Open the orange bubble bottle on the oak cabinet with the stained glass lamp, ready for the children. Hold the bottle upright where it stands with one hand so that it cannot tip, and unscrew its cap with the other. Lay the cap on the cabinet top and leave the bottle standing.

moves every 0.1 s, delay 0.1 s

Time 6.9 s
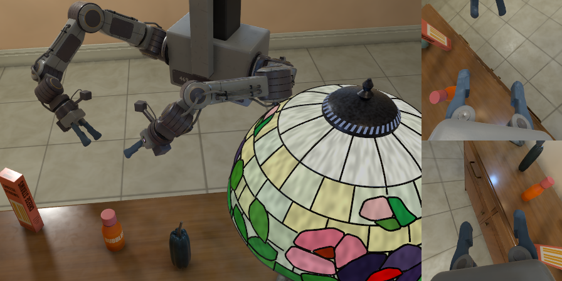C541 R414712485565560453485450415072e403651557 L450700462439576522566533567072e537658479

R507505476498518483500e492514495 L494499473510481509500
R506504476497518483500 L494500473510481509500
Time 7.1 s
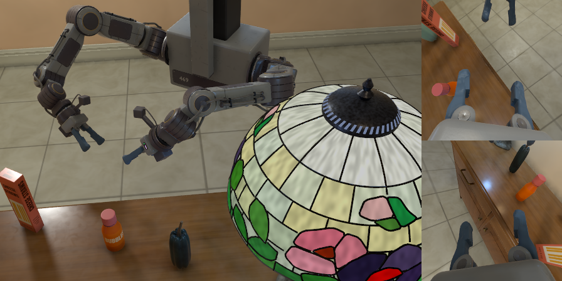C541 R415712482566555448474451416072e402653557 L449699458435573520559532574072e538660478

R507504476498517483500 L495500474511480508500
R507504475498517483500 L495500474510480508500
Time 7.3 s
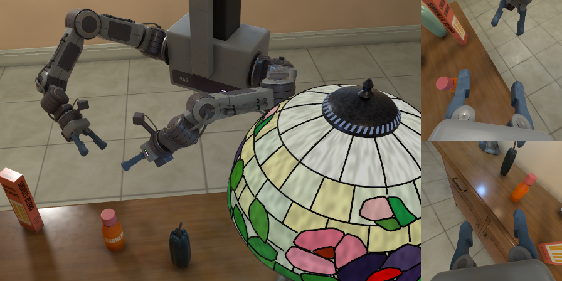C541 R416713477565547441461454420072e401655556 L448699454429568517548530582072e539663477

R507504475498517483500 L495500474510481508500
R507504475498518483500 L495501474510481508500
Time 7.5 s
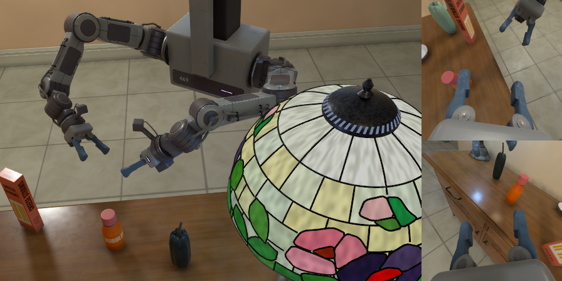C541 R418714472563539432446459426072e399659555 L447700448423563511534526590072e541667475

R508503475498518483500 L495500475510481508500
R508503474498518483500 L496501476510481508500
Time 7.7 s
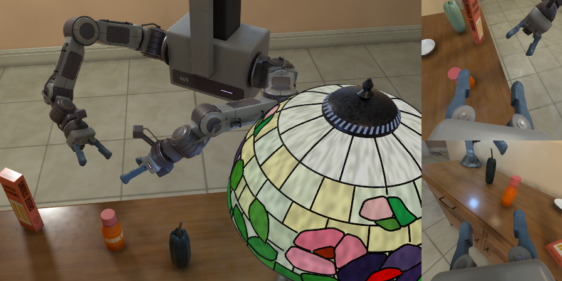C541 R419714468559532426435464433072e399661554 L446700444419559506523521595072e541670474

R509503473498518483500 L496501476510481508500
R509504471498518484500 L496502477510481508500
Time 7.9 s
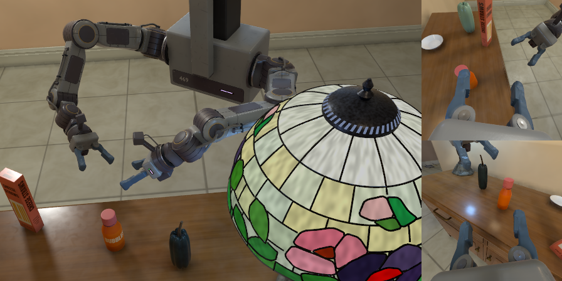C541 R421715463554525420425470441072e398664552 L445700440416555500511516598072e542672473

R510504470498518484500 L496502477510480508500
R511504469498518484500 L496502479509482508500
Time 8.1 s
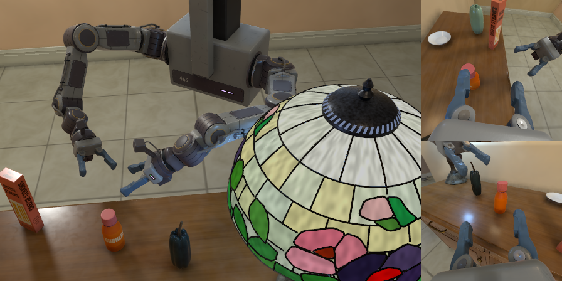C541 R422715458547520414417477449072e399666550 L444700436414551494499510599072e542674472

R512504469498517483500 L497502482508484507500
R512504470498516484500 L498501487506488505500
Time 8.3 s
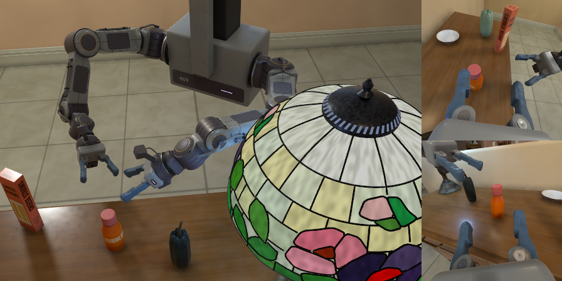C541 R425716452540514410411485458072e400669547 L444701432413548487488505599072e542677472

R511504473498514486500 L499501490505491504500
R509503478499511490500
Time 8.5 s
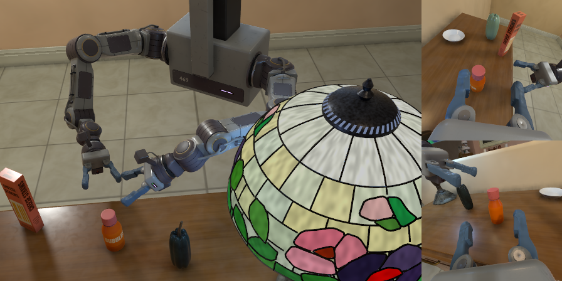C541 R426716448535511407407492464072e401671545 L444700431413547484483502599072e542677472

R507502484499509492500 L499501497501497501500
R505501490
